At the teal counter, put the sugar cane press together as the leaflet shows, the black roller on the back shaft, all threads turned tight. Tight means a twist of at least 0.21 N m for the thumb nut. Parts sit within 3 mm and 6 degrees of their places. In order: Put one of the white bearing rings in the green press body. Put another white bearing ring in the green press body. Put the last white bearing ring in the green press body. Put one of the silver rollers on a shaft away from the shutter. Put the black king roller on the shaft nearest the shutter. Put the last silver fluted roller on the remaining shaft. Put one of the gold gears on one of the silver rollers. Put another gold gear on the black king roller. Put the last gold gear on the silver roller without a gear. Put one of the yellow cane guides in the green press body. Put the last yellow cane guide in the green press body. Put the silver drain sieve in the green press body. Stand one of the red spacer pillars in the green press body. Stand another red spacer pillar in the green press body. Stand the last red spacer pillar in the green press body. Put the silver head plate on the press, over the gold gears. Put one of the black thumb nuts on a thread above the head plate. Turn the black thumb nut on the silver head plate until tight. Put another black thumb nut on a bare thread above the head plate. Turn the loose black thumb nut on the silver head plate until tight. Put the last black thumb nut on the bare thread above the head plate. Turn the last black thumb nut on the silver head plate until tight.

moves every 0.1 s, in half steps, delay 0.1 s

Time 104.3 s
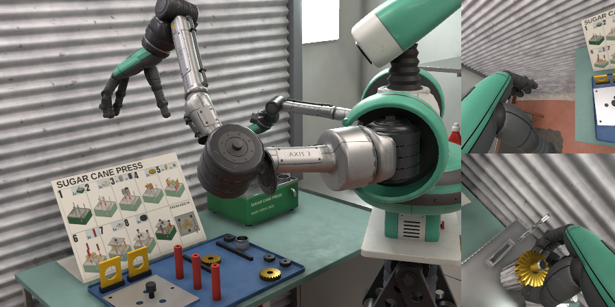C515 R510629719499600501419499558049t515513624i524578625m506577626r490543556l478542551e604585664 L450550533501600499595499468096t515512623i521394624m504394625r487393622l472396602e497559467

Rt500499500i500502500m500502500
Rt500498500i500502500m500502500
Rt500495500i500505500m500506500r500499501l500499501
Rt500494500i500506500m500507500r500500503
Rt500497500r500498506l501498505
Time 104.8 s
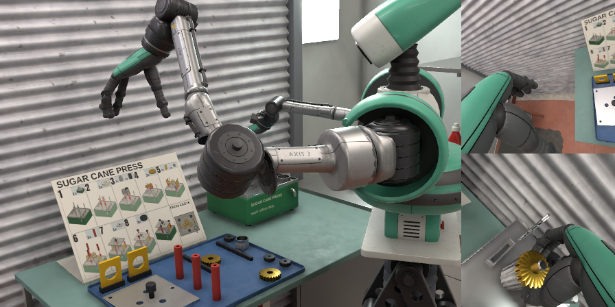C515 R509630719499600501419499558058t514509624i525582626m506582626r490543557l478541551e604585664 L450550533501600499595499468096t515512623i521394624m504394625r487393622l472396602e497559467

Ri499503500r500499504l501499504
Rt501501500r500497504
Rr500498504l501499503
hold
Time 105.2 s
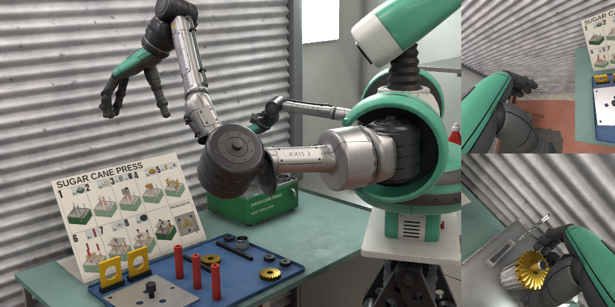C515 R509630719499600501419499558064t515507624i524586626m506586626r490540562l479540555e604585664 L450550533501600499595499468096t515512623i521394624m504394625r487393622l472396602e497559467

R500498500l500499503
R500494500r500501501
R500476498r500501501
R501458492500498500500l500501501
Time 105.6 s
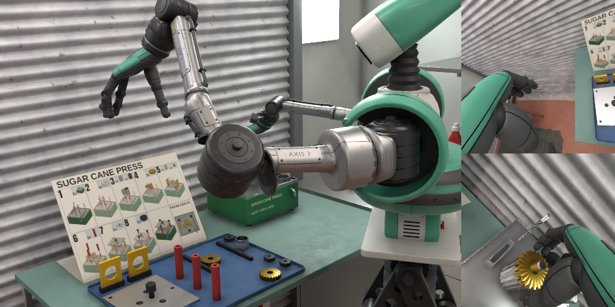C515 R509629719499600501419499558064t515507624i524586626m506586626r490540565l479538559e604585664 L450550533501600499595499468096t515512623i521394624m504394625r487393622l472396602e497559467

R498454466500492500500
R493466436500486500500
R491496412500480500500e529478505
R488524400498478500500
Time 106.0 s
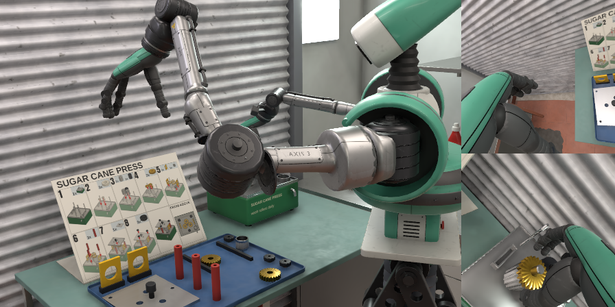C515 R509622712499600502416498554064t515507624i524586626m506586626r490540566l478539559e607582665 L450550533501600499595499468096t515512623i521394624m504394625r487393622l472396602e497559467

R488542397498478498500
R485546395498478498500t500499500i500501500m500501500
R488546397500476500500
R490544396498476500500
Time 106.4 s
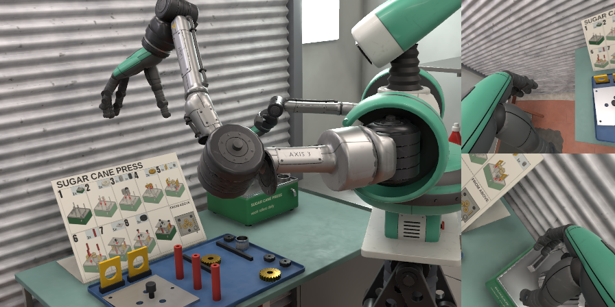C515 R506629689500600501408499539064t515507624i524586626m506586626r490540566l478539559e612580665 L450550533501600499595499468096t515512623i521394624m504394625r487393622l472396602e497559467

R494544396498476500500
R498544395498478500500
R502544396500476500500
R504544396500476500500t500499500i500501500m500501500
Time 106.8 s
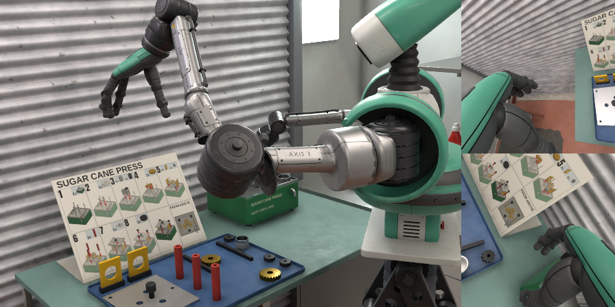C515 R505638668499600501403499524065t515507624i524587626m506587626r490540566l478539559e613583664 L450550533501600499595499468096t515512623i521394624m504394625r487393622l472396602e497559467

R508546395500476500500
R510544397500478500500
R516544398500478498500
R520544397498478498500
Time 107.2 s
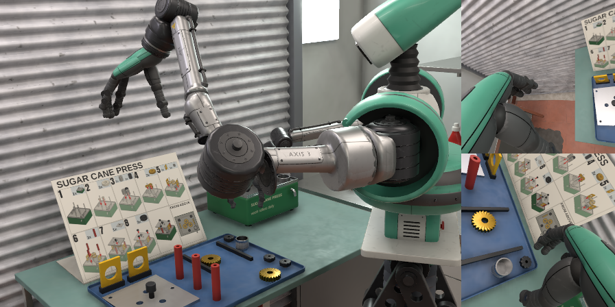C515 R506648647499600501400499507066t515506624i524588626m506587626r490540566l478539559e613589662 L450550533501600499595499468096t515512623i521394624m504394625r487393622l472396602e497559467

R525544398498476500500
R527544400500476500500t500499500i500501500m500501500
R527542402500476500500
R529544399500478500500
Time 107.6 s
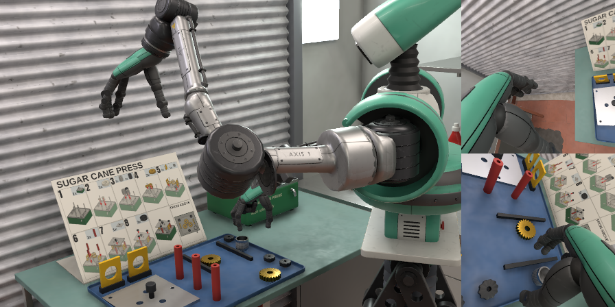C515 R512657626500600501400500491067t515506624i524588626m506588626r490540566l478539559e614595659 L450550533501600499595499468096t515512623i521394624m504394625r487393622l472396602e497559467

R529542399500478500500
R529544401500478500500
R524546419500482500500
R519548438500486500500
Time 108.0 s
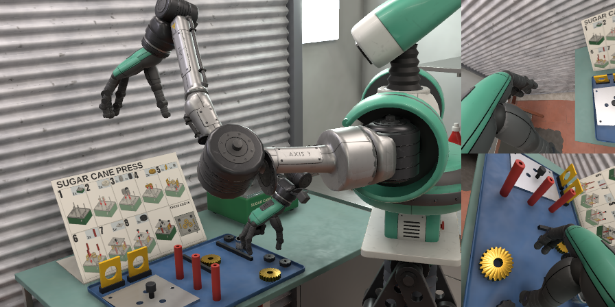C515 R517666606500600501403500476068t515505624i524588626m506588626r490540566l478539559e613604654 L450550533501600499595499468096t515512623i521394624m504394625r487393622l472396602e497559467

R510532466500492500500
R504512487
hold
hold
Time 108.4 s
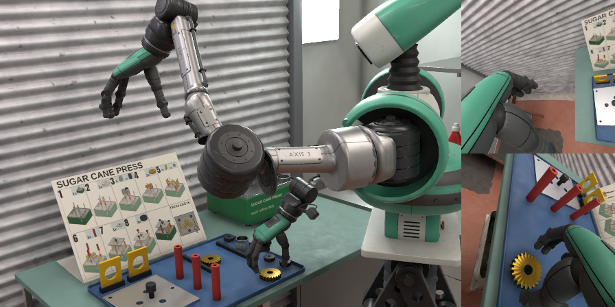C515 R519671600500600501404500471068t515505624i524588626m506588626r490540566l478539559e613607651 L450550533501600499595499468096t515512623i521394624m504394625r487393622l472396602e497559467

hold
hold
R500500500
R500500502
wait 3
R498510498498500498500
R497520496t500503500i500498500m500497500
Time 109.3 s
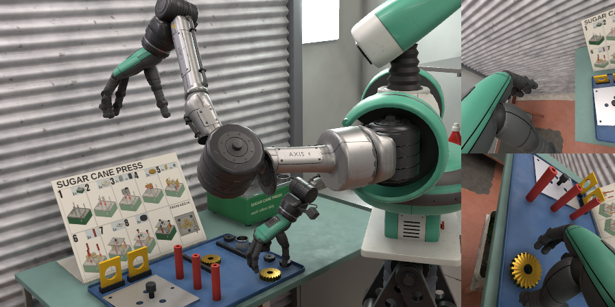C515 R519671601500600501404500471068t515505624i524588626m506588626r490540566l478539559e613607651 L450550533501600499595499468096t515512623i521394624m504394625r487393622l472396602e497559467

R497526496t500506500i500496500m500495500
R500522498i500496500
R500514500498500500500t500505500i500496500m500495500
Rt500504500i500495500m500495500
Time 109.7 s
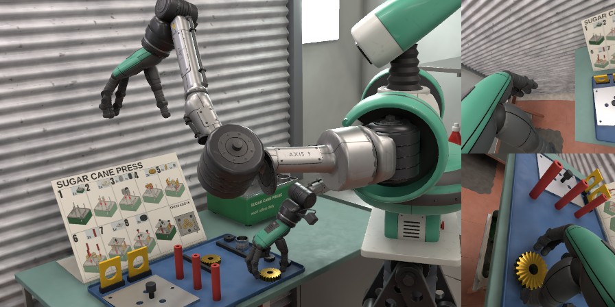C515 R519676600500600500404500471059t515511624i524585626m506584626r490540566l478539559e613609650 L450550533501600499595499468096t515512623i521394624m504394625r487393622l472396602e497559467

Rt500504500m500495500
Rt500499500i500495500m500494500
Ri500495500m500494500
Ri500495500m500499500
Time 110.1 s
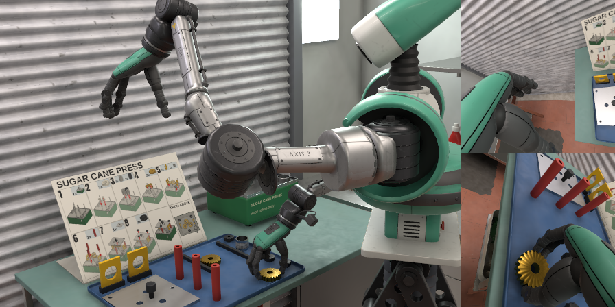C515 R519676600500600499404500471052t515512624i524579626m506578626r490540566l478539559e613609650 L450550533501600499595499468096t515512623i521394624m504394625r487393622l472396602e497559467

Rt500501500i500499500m500498499
Rt500512499i500496499m500495498r500500499l500500499
Rt501522497i499491498m500490497r500500497l501500497
Rt502528495i499487498m500487496
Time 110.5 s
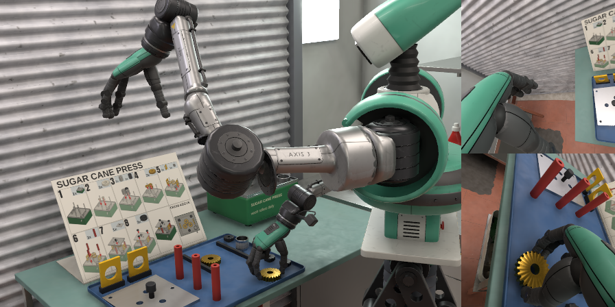C515 R519676600500600499404500471049t515513624i524577625m506577625r490540565l479539558e613609650 L450550533501600499595499468096t515512623i521394624m504394625r487393622l472396602e497559467

Rt502526495r500500497
R500488500t501527495i499486498m499485496r500500497l501500498
R501468504l500500498
R498444521500504500500r500500497l500500498
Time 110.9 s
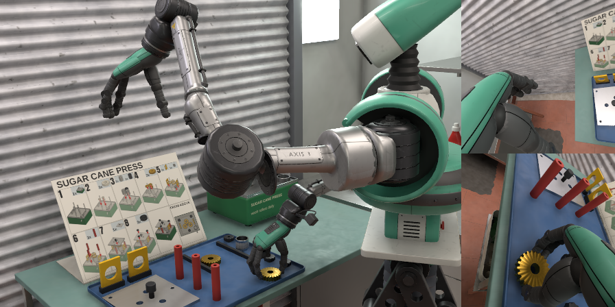C515 R519674600500600499404500471048t515513624i524576625m506576625r490540561l479539555e613608651 L450550533501600499595499468096t515512623i521394624m504394625r487393622l472396602e497559467

R495430550502510500500m500486496r500500497l500500498
R493426574500516500500
R493428589500520500500r500501497l500501498
R494430592500522500500
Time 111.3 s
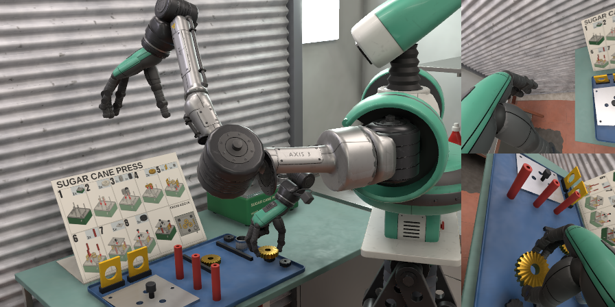C515 R518660613500600499402500481048t515513624i524576625m506576625r491540558l479540553e615597658 L450550533501600500595499468096t515512623i521394624m504394625r487393622l472396602e497559467

R494432594500522500500
R492432595500522500500r499501499l500501499
R492432595502520500500
R492432595502520500500
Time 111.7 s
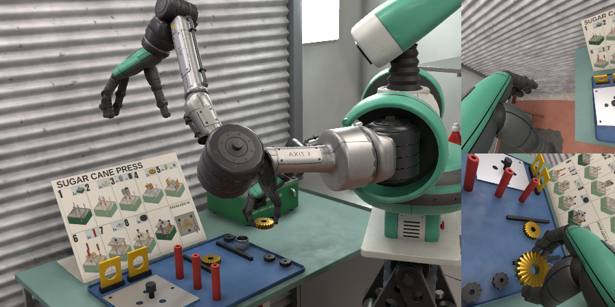C515 R516647632500600500400500496048t515513624i524576625m506576625r490542557l478541552e618580664 L450550533501600499595499468096t515512623i521394624m504394625r487393622l472396602e497559467

R492434595500522500500t503527494r500502499l500501499
R493436597500524500500
R493440599500522500500
R494444603502522500500
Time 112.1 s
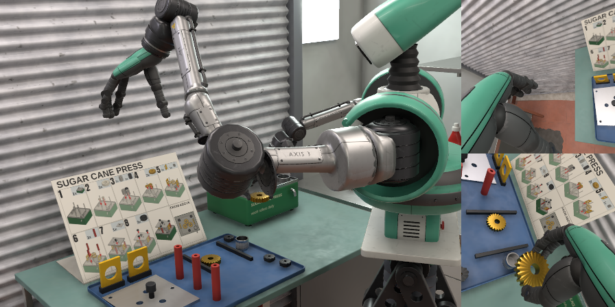C515 R515634652500600499401500511048t516513624i524576625m506576625r490543556l478542551e620564665 L450550533501600499595499468096t515512623i521394624m504394625r487393622l472396602e497559467

R492448605502524500500
R492452605500524500500
R493456607500524500500
R491460609502524500500
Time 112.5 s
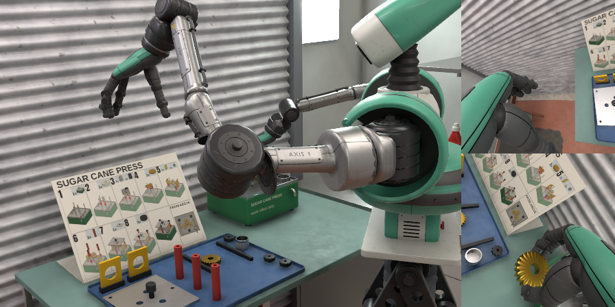C515 R513624674499600500404500528048t516513624i524576625m506576625r490543556l478542551e620561665 L450550533501600499595499468096t515512623i521394624m504394625r487393622l472396602e497559467

R491468611502526498500
R491472611502526500500e476570500
R492478613502526500500e462562501
R490480614502526500500e451558499
